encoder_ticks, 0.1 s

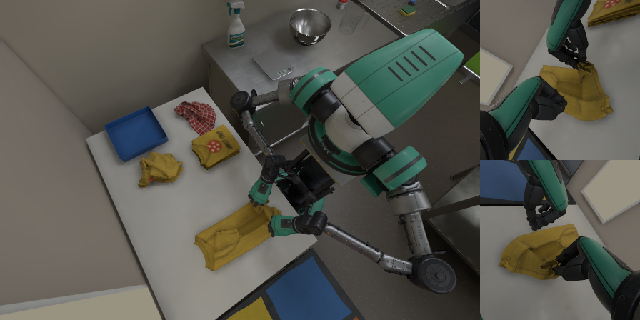R joints 59 39 -73 128 36 -79 52, 391 -1 935, 0 -1 -100, 87 50 -1, 0, tips 14 40 125, 22 53 126, 4 51 125, -13 47 122, -28 49 110. L joints 85 68 -97 133 58 -49 35, 392 117 934, -2 0 -100, -76 65 1, 0, tips 14 -46 123, 22 -52 126, 3 -50 125, -13 -51 121, -28 -53 109. Torso joints 292. Base. Camera 658 155 1916, -28 -34 -90, -83 55 5
2722,2487,1223,3501,2454,1150,2641,0,14,40,125,22,53,126,4,51,125,-13,47,122,-28,49,110,3020,2816,944,3556,2703,1487,2441,0,14,-46,123,22,-52,126,3,-50,125,-13,-51,121,-28,-53,109,292,0,0,2048

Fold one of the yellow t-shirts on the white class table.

2724,2485,1225,3498,2458,1149,2638,0,20,74,108,19,31,116,4,42,120,-13,47,122,-28,49,110,3023,2814,947,3553,2710,1485,2438,0,14,-44,123,22,-51,126,3,-50,126,-13,-51,121,-27,-53,109,292,0,0,2048
